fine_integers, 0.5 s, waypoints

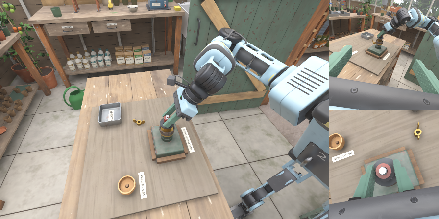R 497 -417 161, 56 -20 -80, -36 -93 -2, 33. L 413 92 293, 15 -99 -7, -99 -15 0, 110. Base. Camera 677 -74 604, -31 -63 -71, -90 44 1
49742,-41651,16136,28390,-5363,9470,3302,41286,9206,29290,13770,-11806,12851,11000,0,0,0

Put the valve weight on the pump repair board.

50181,-40753,22136,28434,-5414,9432,0,41271,9223,29288,13770,-11805,12852,11000,36,22,-3
